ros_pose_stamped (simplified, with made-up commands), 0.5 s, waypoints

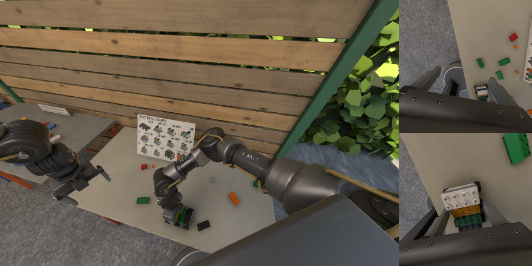R 360 17 64, 1 0 -100, 82 -57 0, 78. L 473 295 294, 0 0 -100, 52 -85 0, 110. Base. Camera 128 -27 815, 68 -24 -70, -33 -94 0
right_pose: {position: {x: 0.3604, y: 0.0173, z: 0.0637}, orientation: {x: 0.887, y: 0.462, z: 0.003, w: 0.001}}
right_gripper: {position: 0.0776}
left_pose: {position: {x: 0.4733, y: 0.2954, z: 0.2944}, orientation: {x: -0.962, y: -0.273, z: 0.000, w: 0.001}}
left_gripper: {position: 0.1100}
base: {forward: 0.0000, left: 0.0000, turn_left: 0.000}

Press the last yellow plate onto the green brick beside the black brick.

right_pose: {position: {x: 0.3414, y: -0.0339, z: 0.1092}, orientation: {x: 0.910, y: 0.415, z: 0.004, w: 0.002}}
left_pose: {position: {x: 0.4728, y: 0.2951, z: 0.2947}, orientation: {x: -0.964, y: -0.266, z: 0.001, w: -0.002}}
base: {forward: 0.0002, left: 0.0000, turn_left: 0.000}
